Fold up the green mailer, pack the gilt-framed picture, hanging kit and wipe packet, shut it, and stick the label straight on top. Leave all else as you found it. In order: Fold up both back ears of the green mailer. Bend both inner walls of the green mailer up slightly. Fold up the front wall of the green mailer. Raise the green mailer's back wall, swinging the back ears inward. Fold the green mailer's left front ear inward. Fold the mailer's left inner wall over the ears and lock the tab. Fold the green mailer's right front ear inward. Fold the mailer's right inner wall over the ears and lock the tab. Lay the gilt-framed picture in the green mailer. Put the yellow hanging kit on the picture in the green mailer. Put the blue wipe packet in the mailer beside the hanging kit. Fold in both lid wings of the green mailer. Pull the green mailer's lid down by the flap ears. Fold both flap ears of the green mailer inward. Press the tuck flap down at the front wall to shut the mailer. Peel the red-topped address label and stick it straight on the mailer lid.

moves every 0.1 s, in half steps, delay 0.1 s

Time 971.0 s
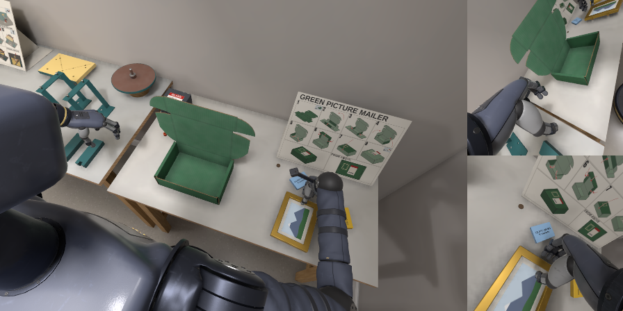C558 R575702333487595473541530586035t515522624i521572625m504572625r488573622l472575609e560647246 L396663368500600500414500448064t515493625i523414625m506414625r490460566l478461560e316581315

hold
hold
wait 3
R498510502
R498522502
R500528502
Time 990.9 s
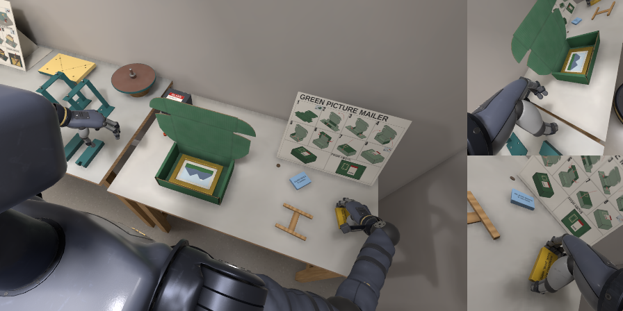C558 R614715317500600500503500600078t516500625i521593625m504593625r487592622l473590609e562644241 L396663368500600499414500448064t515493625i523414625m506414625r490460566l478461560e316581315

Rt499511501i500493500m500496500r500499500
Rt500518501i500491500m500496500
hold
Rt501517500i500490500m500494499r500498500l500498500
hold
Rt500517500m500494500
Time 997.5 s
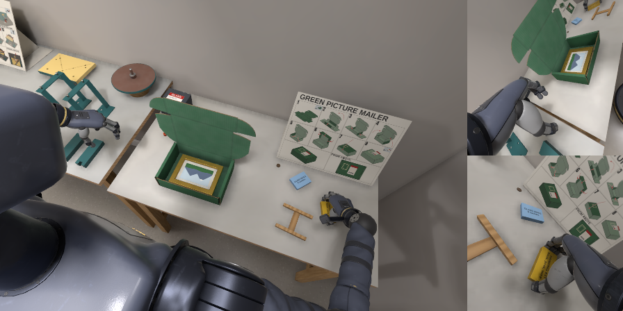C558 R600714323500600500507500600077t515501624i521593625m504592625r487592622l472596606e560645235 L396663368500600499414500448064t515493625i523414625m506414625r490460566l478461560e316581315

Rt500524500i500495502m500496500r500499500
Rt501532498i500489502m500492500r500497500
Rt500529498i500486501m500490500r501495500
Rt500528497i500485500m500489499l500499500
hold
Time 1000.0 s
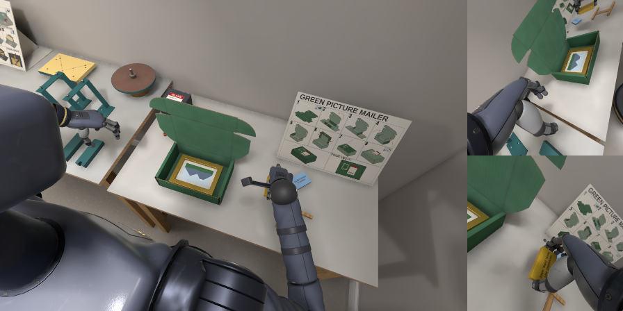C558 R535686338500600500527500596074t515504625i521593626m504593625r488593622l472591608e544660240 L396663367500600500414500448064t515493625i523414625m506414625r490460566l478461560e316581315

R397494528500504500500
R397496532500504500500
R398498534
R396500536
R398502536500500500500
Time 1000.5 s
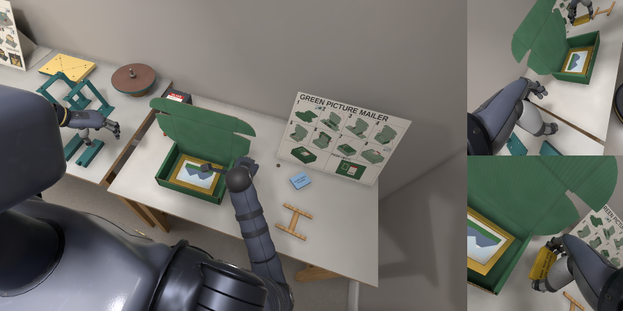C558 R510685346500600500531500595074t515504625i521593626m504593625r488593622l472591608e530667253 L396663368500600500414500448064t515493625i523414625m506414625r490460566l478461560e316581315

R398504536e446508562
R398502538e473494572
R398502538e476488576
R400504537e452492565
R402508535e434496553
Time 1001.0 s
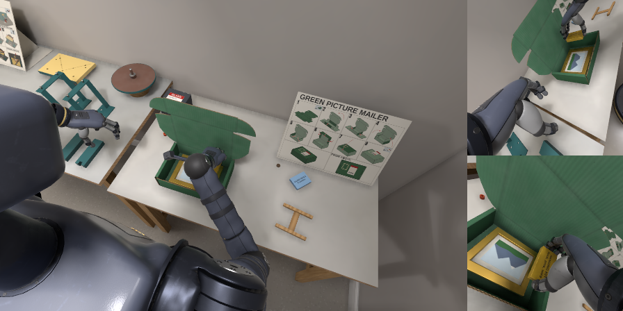C558 R482686356500600500531500595074t515504625i521593626m504593625r488593622l472591608e518668271 L395663368500600500414500448064t515493625i523414625m506414625r490460566l478461560e316581315

R406516535e433496541
R431542527e450498521
R460568517e474502499
R485584508e492506485
R499582504e500508482
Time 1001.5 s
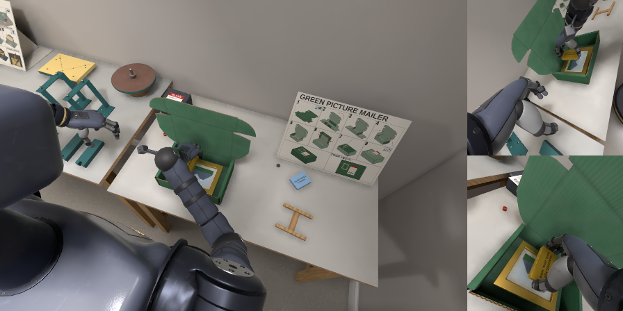C558 R461694364501600500531500595074t515504625i521593626m504593625r488593622l472591608e504668280 L395663368500600499414500448064t515493625i523414625m506414625r490460566l478461560e316581315

R504568501e502506484
R504548499e502504488
R502526498e503502494
hold
hold
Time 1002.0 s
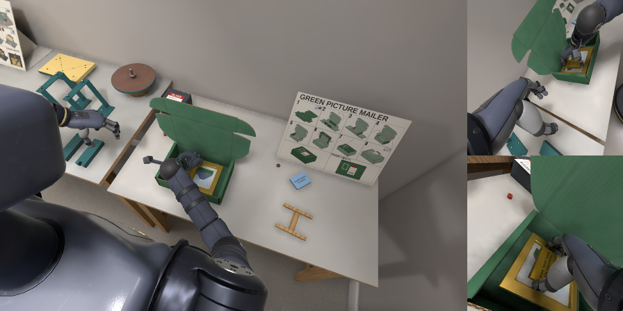C558 R461710364500600500530500595074t515504625i521593626m504593625r488593622l472591608e503669277 L395663368500600500414500448064t515493625i523414625m506414625r490460566l478461560e316581315

hold
Rt501521499i500490501m500492500r500497500l500499501
Rt500507500i500497500m500497500r500499500l500500501
Rt500499500i500501500m500501500r500501500l500501500
Rt500498500i500502500m500502500r500502500l500502499
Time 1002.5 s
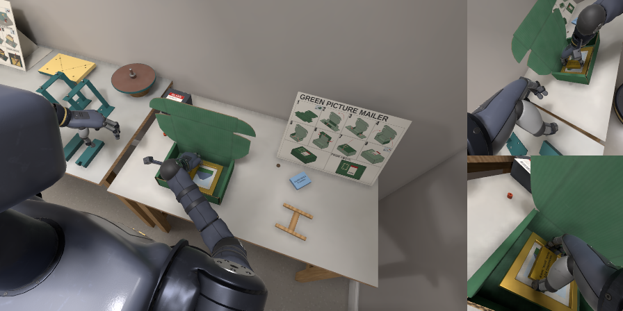C558 R461710364500600500531500595075t515504625i521593626m504594625r488594622l472590609e504669277 L396663368500600499414500448064t515493625i523414625m506414625r490460566l478461560e316581315

R500500500t500496500i500504500m500503500r500503500l500504498
Rt500495500i500504501m500504500r500504500l500505498
Rt500490500i500506500m500505500l499510496
Rt500488499i500511498m500505500r500502500l500508497
Rt500486498i500514496m500506500r500501500l500504498
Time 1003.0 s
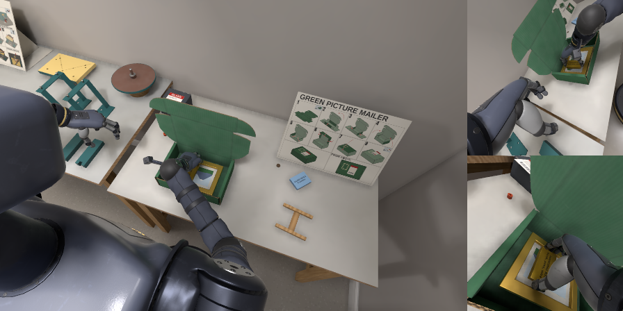C558 R461710364500600500531500595075t515504626i521592628m504596625r487598622l472599605e503669277 L395663368500600500414500448064t515493625i523414625m506414625r490460566l478461560e316581315

Rt500484497i501516495
Rt500482496i501518494m500507500
Rt501480496i501520494m500508500
Rt501478495i501522493
Rt501476494i501524492m500509500
Rt501474493i501525491
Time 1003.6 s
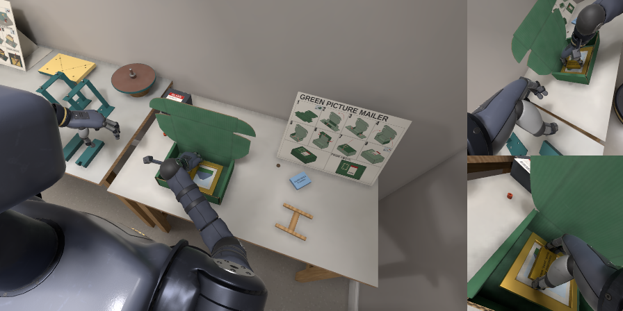C558 R461710364500600499531501595075t515505626i521593627m504597625r487599622l472599605e503669277 L395663367500600500414500448064t515493625i523414625m506414625r490460566l478461560e316581315

Rt500481496i501517495m500503500r500496500
Rt500491499i500508498m500499500r500495500l500495502
Rt500495499i500505499m500498500
Rr500498500
Rt501496499
hold
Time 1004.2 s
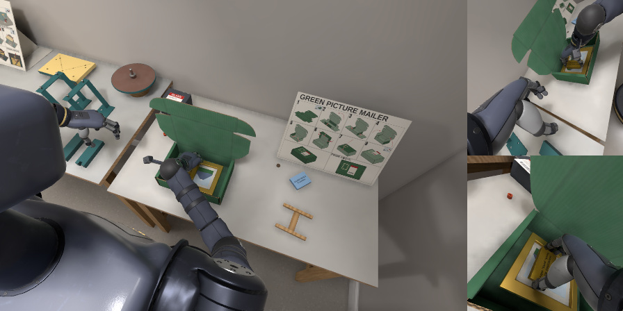C558 R461710364500600500531500595074t514504626i521592628m504595625r487594622l472595607e503669277 L395663368500600499414500448064t515493625i523414625m506414625r490460566l478461560e316581315

hold
Rt501509501i500501500m500496500
Rt502527499i500491500m500492499
Rt503545493i500481500m500488499
Rr500493500
Rt503545491i499477499m500486499l500498501
hold
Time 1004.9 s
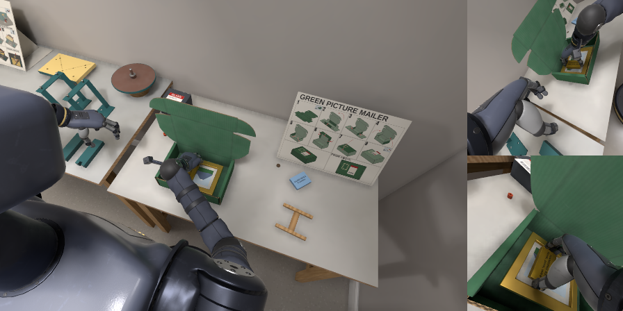C558 R461710364500600500531500595073t515506626i521594627m504594625r487594621l472594607e504669277 L395663367500600500414500448064t515493625i523414625m506414625r490460566l478461560e316581315

hold
hold
hold
R500494500t500544491i500476500r501493500
R500490500
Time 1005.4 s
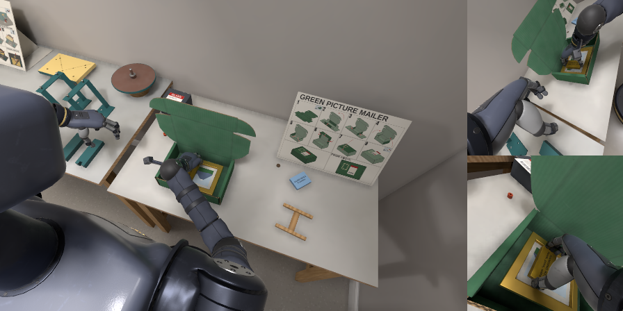C558 R461710364500600500530500595072t517506626i520594626m504594625r487593621l472592608e504669277 L396663368500600500414500448064t515493625i523414625m506414625r490460566l478461560e316581315

hold
R500496500
hold
Rt499544491
Rt498534496i500482501m500489500r501494500
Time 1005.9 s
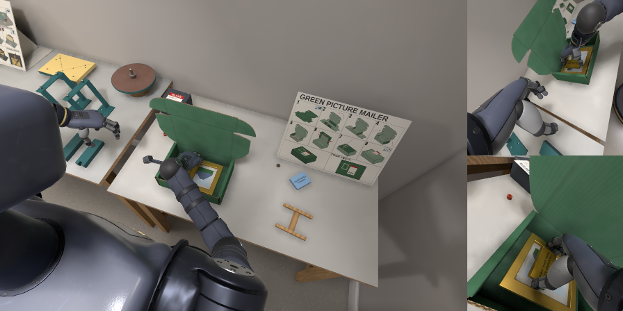C558 R461709364500600500531500595072t517506626i520594626m504594625r487593621l472592608e504669277 L396663368500600500414500448064t515493625i523414625m506414625r490460566l478461560e316581315

Rt499512500i500494501m500496500r500498500
R500500500t501499500i500501500m500501500r500501500l500501500
Rt501498500i500502500m500502500r500502500l500502499
Ri500502500m500502500r500502500l500502499
Rr500502500
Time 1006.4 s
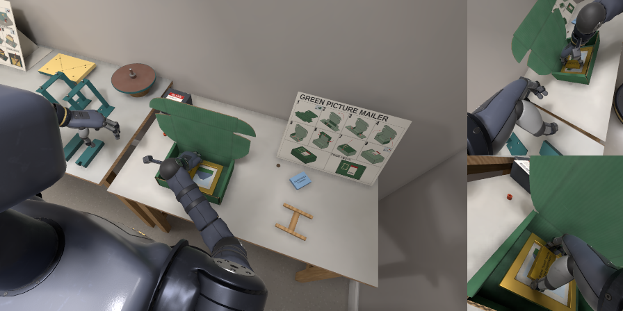C558 R461709364500600500531500595078t517503626i521596626m504596625r487595621l473593608e504669277 L396663368500600499414500448064t515493625i523414625m506414625r490460566l478461560e316581315

hold
hold
Rt499493499i500505499m500507500r500508500l500507497
Rt499489498i500507498l499512494
Rt499490498i500505499r500505500
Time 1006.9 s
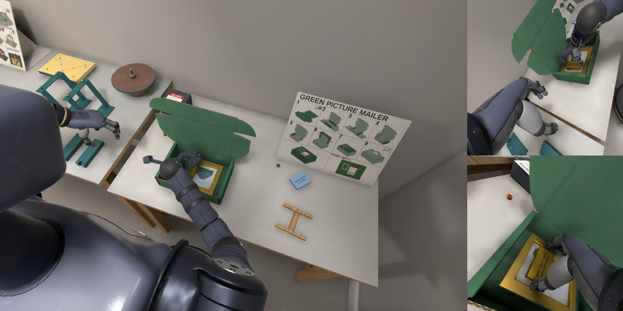C558 R461709364500600500531500595090t516497625i521601625m504602625r487603621l473596606e504669277 L396663368500600499414500448064t515493625i523414625m506414625r490460566l478461560e316581315

Rt499494499i500501500l499506497
hold
hold
R500486500
R500464500
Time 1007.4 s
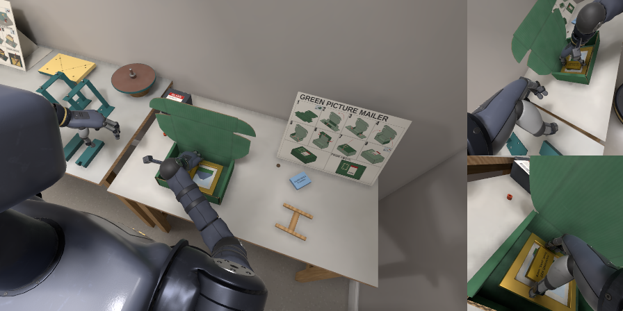C558 R461709364500600500531500595096t515491624i521603625m504603625r487604621l473601604e504669277 L396663368500600499414500448064t515493625i523414625m506414625r490460566l478461560e316581315

R500438500i500501500
R499416496
R517414488
R549430475e536498497
R578454467e560502480
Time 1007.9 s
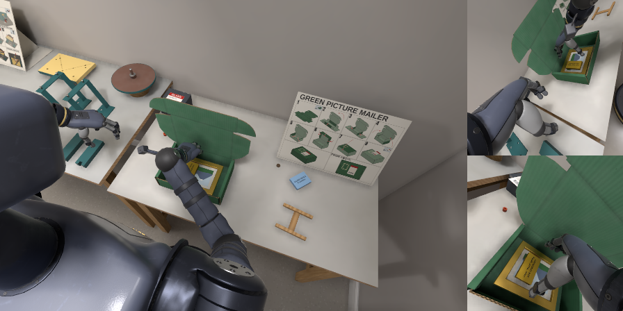C558 R464690363500600500531500595096t515491624i521602625m504603625r487604621l473601604e504668279 L395663368500600499414500448064t515493625i523414625m506414625r490460566l478461560e316581315

R594478463e570502463
R602494460e574500450
R602498460e575496444
R600496463e573492444
R600496463e573486440
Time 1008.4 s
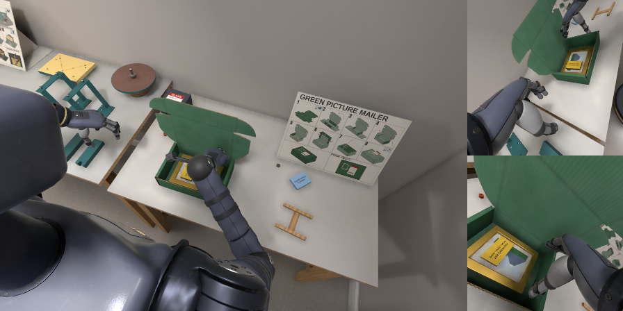C558 R489685353500600500531500595096t515491624i521602625m504603625r487604621l472601604e522668269 L396663368500600500414500448064t515493625i523414625m506414625r490460566l478461560e316581315

R600496461500498500500e574478438
R602496460500494500500e578470433
R602498460500488500500e583458428
R600500461500478500500
R594500463500470500500
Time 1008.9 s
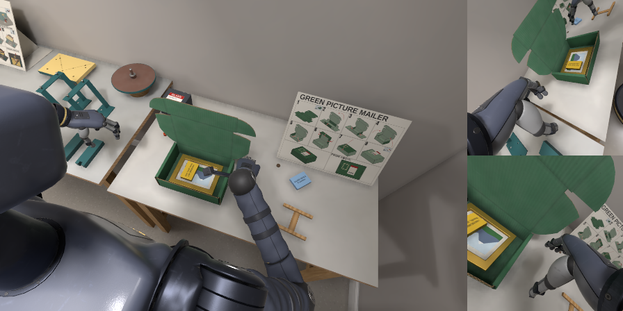C558 R519685341500600500521500598096t515491624i521602625m504603625r487604621l472601604e548658247 L396663368500600499414500448064t515493625i523414625m506414625r490460566l478461560e316581315

R586500466500466500500
R581500471500464500500
R580500477500462500500
R584502493500462500500
R590504510500464500500
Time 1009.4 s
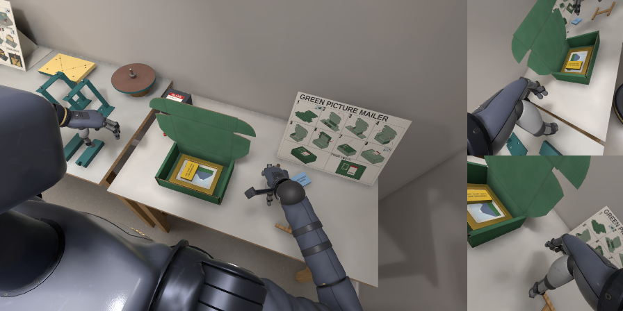C558 R539685335500600500490500600096t515491624i521602625m504603625r487604621l472601604e564640235 L396663367500600500414500448064t515493625i523414625m506414625r490460566l478461560e316581315

R595506532500468500500
R593508548500472500500
R588508559500476500500
R587510561500476500500
R582520558500476500500
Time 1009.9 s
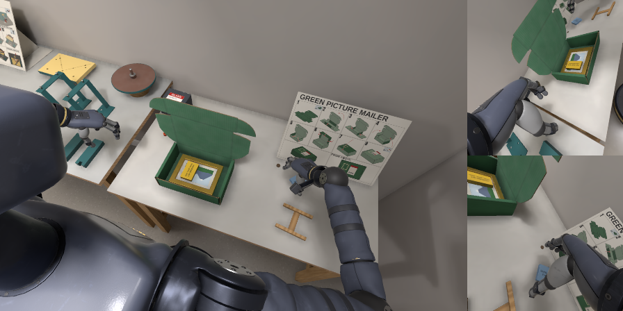C558 R564687346500600500464500593096t515491624i521602625m504603625r487604621l472601604e570632243 L396663368500600500414500448064t515493625i523414625m506414625r490460566l478461560e316581315

R576540553500478500500
R553566537500484500500
R527590519
R508582503
R502542498
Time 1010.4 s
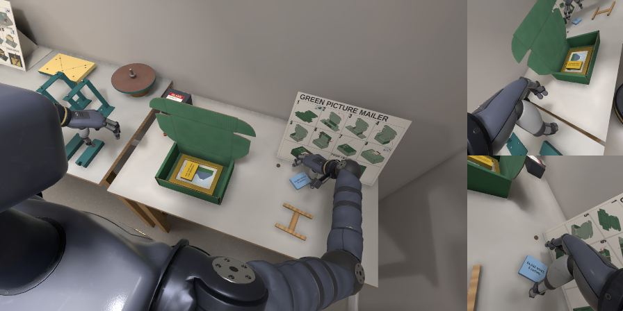C558 R577702356498600500452500587096t515491624i521602625m504603625r487604621l472601604e565639264 L396663368500600499414500448064t515493625i523414625m506414625r490460566l478461560e316581315

hold
R500500498
R500502498500500498500
hold
R500506500t500509500i500494500m500491500r500491500l500493503
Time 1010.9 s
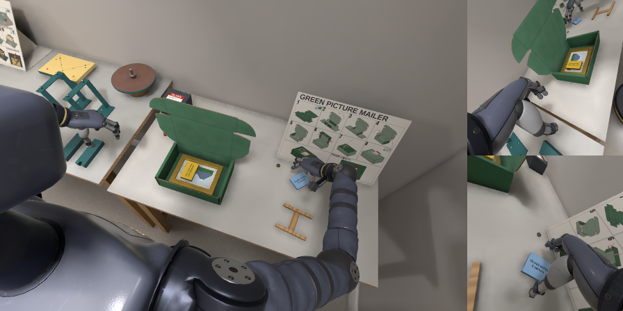C558 R578705356500600500452500588096t515491624i521602625m504603625r487604621l472601604e563641265 L396663368500600500414500448064t515493625i523414625m506414625r490460566l478461560e316581315

R500516500t500513500i500490500m500487500r500488500l500490505
R500526500t500512500i501490500m500487501r500488500l500495502
R500528502t500504500i501497500m500494501r500495500l500497501
R500528502t500503500i500497500m500497500r500496500
R500526502i500497500l500498501
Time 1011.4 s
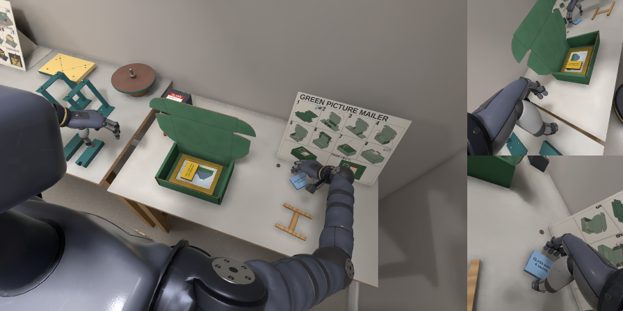C558 R578711356500600500452500588071t515504624i521592626m504589626r487590621l473592608e561642267 L396663368500600500414500448064t515493625i523414625m506414625r490460566l478461560e316581315

R500520500
R498510500t500503500i500501500m500499500
R500502500t500508500i500498500m500497500
Rt500499500i500499500m500499500
Rt500497500m500501500
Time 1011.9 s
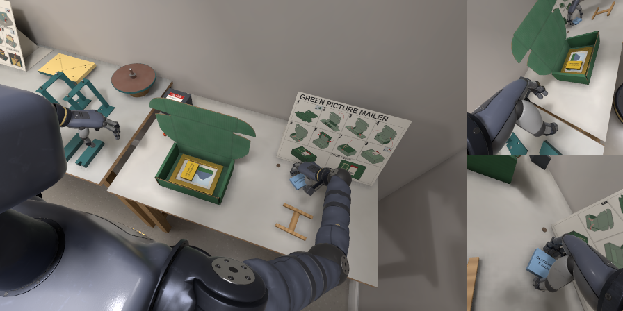C558 R578714356500600500452500588064t515509624i521588626m504587625r487588621l473590609e560644269 L396663368500600500414500448064t515493625i523414625m506414625r490460566l478461560e316581315

Rt500504500i500495500m500492500r500491500l500492500
Rt500510500i500490500m500489500r500488500l500489500
Rt500510500i500490500m500494500r500494500l500491500
Rt500499500i500496500r500496500
Rt500502500m500498500r500499500l500497500
Rt500512499i500495499m500495499
